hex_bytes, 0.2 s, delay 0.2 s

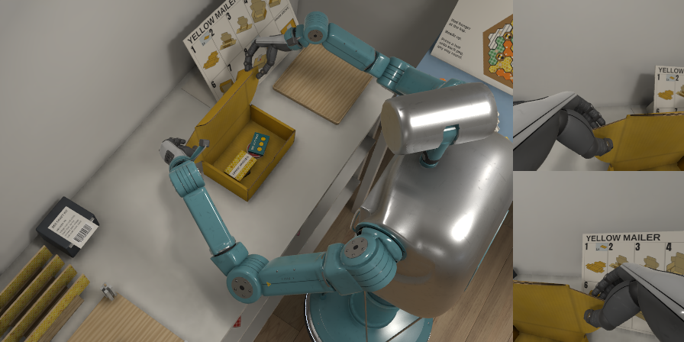R 11 1372 1058, -44 72 -54, -72 9 69, 25, tips 15 26 124, 21 67 125, 4 65 125. L -169 1371 802, 36 71 60, 90 -10 -42, 24, tips 16 -26 125, 21 -65 126, 4 -65 125. Base. Camera 2365, 1 88 47, 100 -1 0

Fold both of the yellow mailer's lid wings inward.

800800800800800800E0A80181B8008007D98018007DC801800800800800800800E9C7FB7D980080082E801800824800800800800
